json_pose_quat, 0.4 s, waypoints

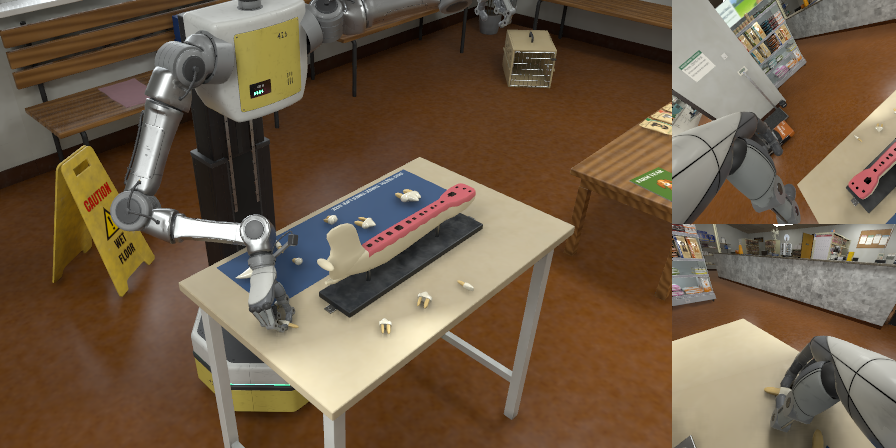R 580 -352 3, 45 22 -86, 43 -90 -1, 1, tips 18 37 122, 19 62 123, 7 47 77, -11 43 69. L 584 344 558, 0 0 -100, -98 17 0, 28, tips 15 -20 122, 17 -81 123, 6 -47 81, -11 -44 72. Base. Camera 1480 -1031 1064, -60 56 -57, 69 72 -1
{"right": {"position": [0.580, -0.352, 0.003], "rotation": [0.060, -0.942, -0.212, -0.254], "gripper": 0.001, "thumb": [0.018, 0.037, 0.122], "index": [0.019, 0.062, 0.123], "middle": [0.007, 0.047, 0.077], "ring": [-0.011, 0.043, 0.069]}, "left": {"position": [0.584, 0.344, 0.558], "rotation": [0.001, 0.643, -0.766, -0.001], "gripper": 0.028, "thumb": [0.015, -0.020, 0.122], "index": [0.017, -0.081, 0.123], "middle": [0.006, -0.047, 0.081], "ring": [-0.011, -0.044, 0.072]}, "base": [0.000, 0.000, 0.000]}

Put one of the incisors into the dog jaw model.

{"right": {"position": [0.570, -0.328, 0.019], "rotation": [0.053, -0.939, -0.229, -0.250], "gripper": 0.000, "thumb": [0.017, 0.040, 0.121], "index": [0.019, 0.060, 0.122], "middle": [0.007, 0.047, 0.073], "ring": [-0.011, 0.044, 0.064]}}
